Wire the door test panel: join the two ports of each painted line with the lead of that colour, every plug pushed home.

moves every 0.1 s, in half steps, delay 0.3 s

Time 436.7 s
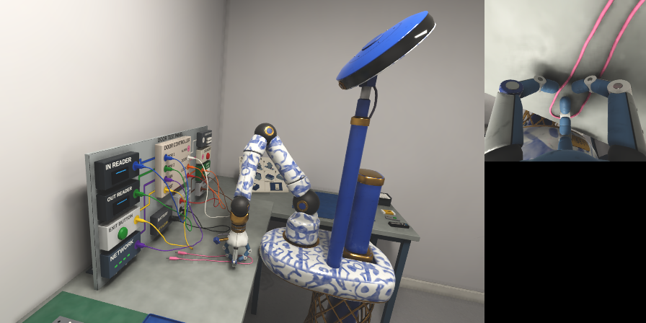C513 R504662484500600500511500599023t500480632i517510632m484510633e525532525

hold
R500502500
R500504502500502500500
R500506500
R500506500
Rt500500501i500500501
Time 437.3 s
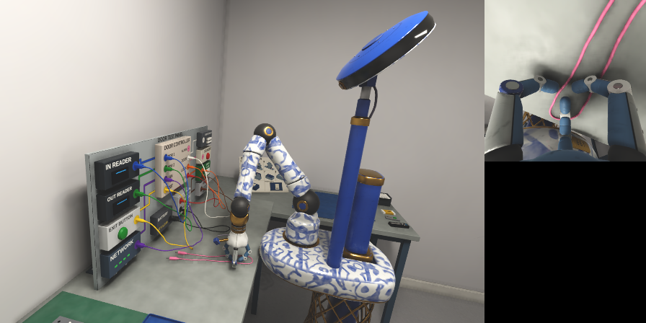C513 R504663484500600500511500599023t500480632i517510632m484509632e524533524

Rm499500501
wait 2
Rt500504501i497498501m503498501
hold
Rt500504501i496498501
Rt500504501i496498501m504498501
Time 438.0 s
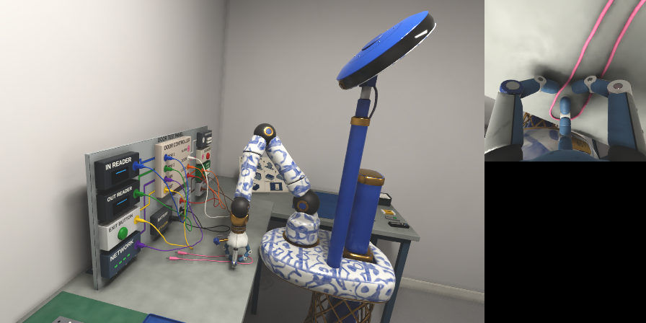C513 R504663484500600500511500599021t500481632i516510632m484509632e524533524

R500504502i496498501m504498501
Rt500503501i496498501
Rt500504500i496498500m504498500
Rt500504500i496498500m504498500
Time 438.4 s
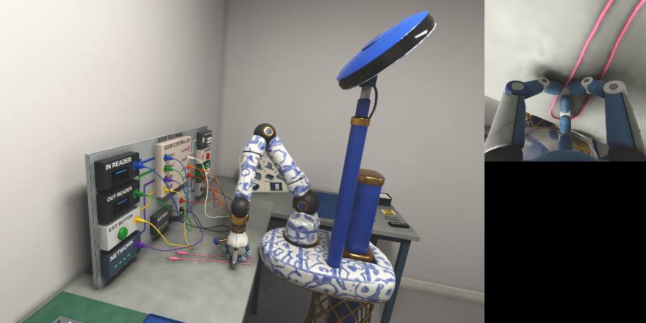C513 R504663484500600500511500599010t500487632i512507632m488507632e524533524

Rt500504500i496498500m504498500
Rt500504501i496498501m504498501
Rt500504500i496497500m504497500
R500506500t500501500i499499500m501499500
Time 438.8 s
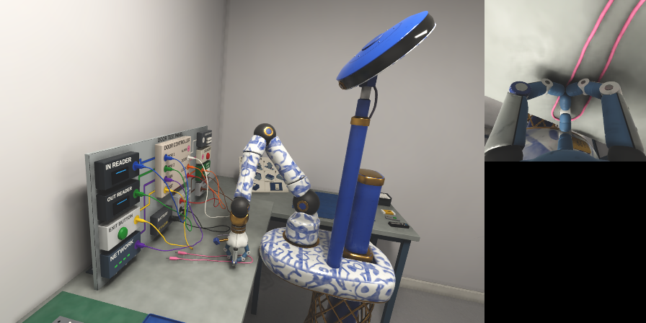C513 R504663484500600500511500599003t500491632i508505632m492505632e524533524

Rt500503498i496497497m504497497
R500506500t500505497i493495495m507496495
Rt500507496i491495494m509495494
R500504500
hold
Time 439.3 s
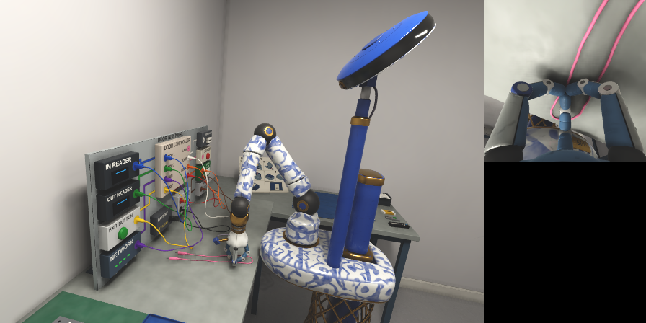C513 R504663485500600500511500599002t500492633i508505633m492505633e525532524

hold
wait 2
R502494502498500500500
R502482504498498500500
R504466508
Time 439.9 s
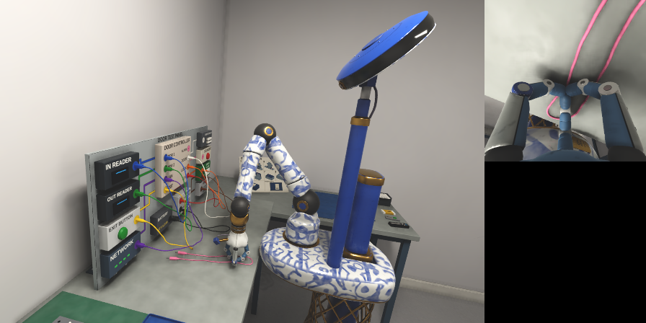C513 R504663484500600500511500599001t500492633i508505633m493505633e524532524

R504460508500496498500
R502474506
hold
R500500500500500500500
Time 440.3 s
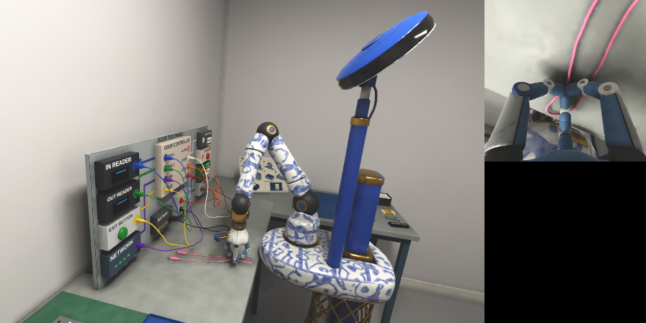C513 R504658486500600500510500599001t500492633i508505633m493504633e531529527

R500500500
R500494502500498500500
R503464510500492500500
R505432520500484502500
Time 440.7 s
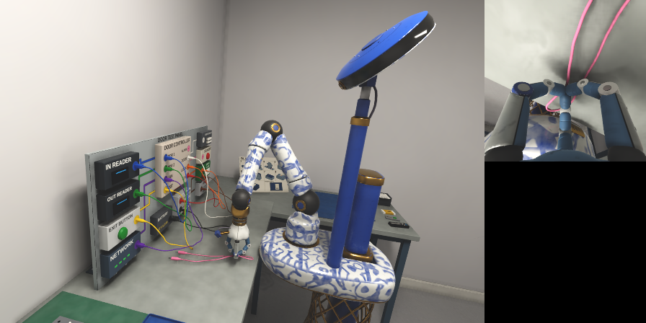C513 R505655486500600500509500600001t500492633i508505633m493504633e532529528

R512418533498480502500
R515416545498478500500
R519426559500478498500e597496561
R526440569500478498500
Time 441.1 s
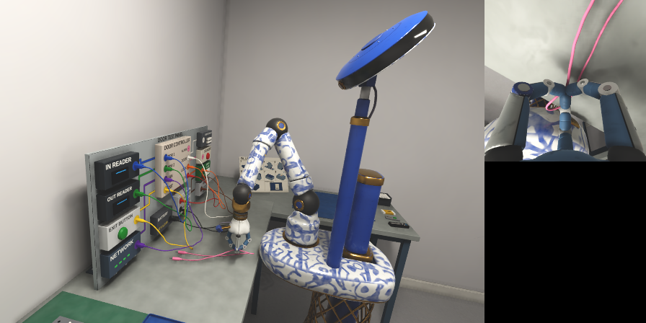C513 R505646489499600500501500600001t500492633i508505633m493504633e546523532

R528458581500476500500
R531474588500476500500
R531492592502478500500e578546570
R531508594502478500500e573544556
